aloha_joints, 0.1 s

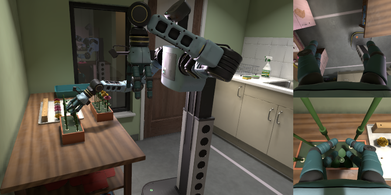R joints 31 21 -31 83 16 -52 111, 673 -172 134, 76 12 -64, 16 -99 0, 17, tips 19 -17 131, 19 16 131, -19 18 131, -19 -18 131. L joints 126 79 -99 94 -81 116 -73, 406 451 417, 0 0 -100, 0 -100 0, 112, tips 19 66 131, 19 -66 131, -19 -66 131, -19 66 131. Torso joints 751. Base. Camera 562 1055 578, -28 -92 -29, -96 28 3
[2.205, 1.386, -1.729, 1.649, -1.412, 2.024, -1.281, 1.00, 0.019, 0.066, 0.131, 0.019, -0.066, 0.131, -0.019, -0.066, 0.131, -0.019, 0.066, 0.131, 0.536, 0.361, -0.539, 1.440, 0.276, -0.913, 1.937, 0.15, 0.019, -0.017, 0.131, 0.019, 0.016, 0.131, -0.019, 0.018, 0.131, -0.019, -0.018, 0.131, 0.751, 0.000, 0.000, 0.000]

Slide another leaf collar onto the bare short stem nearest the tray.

[2.205, 1.386, -1.729, 1.649, -1.412, 2.025, -1.281, 1.00, 0.019, 0.066, 0.131, 0.019, -0.066, 0.131, -0.019, -0.066, 0.131, -0.019, 0.066, 0.131, 0.536, 0.361, -0.539, 1.441, 0.276, -0.913, 1.937, 0.21, 0.019, -0.021, 0.131, 0.019, 0.021, 0.131, -0.019, 0.022, 0.131, -0.019, -0.021, 0.131, 0.751, 0.000, 0.000, 0.000]
